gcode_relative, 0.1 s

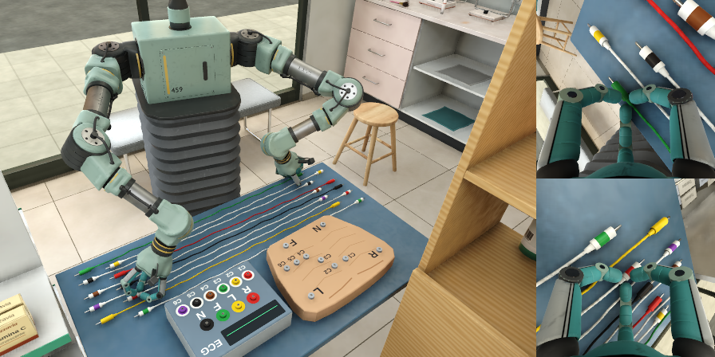R 570 -279 7, 13 -54 -83, -74 -61 28, 14, tips 0 -14 132, 13 8 132, -13 8 132. L 233 341 6, -23 49 -84, 96 -2 -28, 14, tips 0 14 132, 13 -7 132, -13 -8 132. Base. Camera 1313 -240 929, -73 32 -61, 37 93 4

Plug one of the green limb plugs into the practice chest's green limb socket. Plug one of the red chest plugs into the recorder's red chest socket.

T1 G91 G1 X0.5 Y0.0 Z-1.0 A0.0 B0.0 C0.0 S15.4
T2 G91 G1 X0.0 Y0.0 Z0.0 A0.0 B0.0 C0.0 S15.3
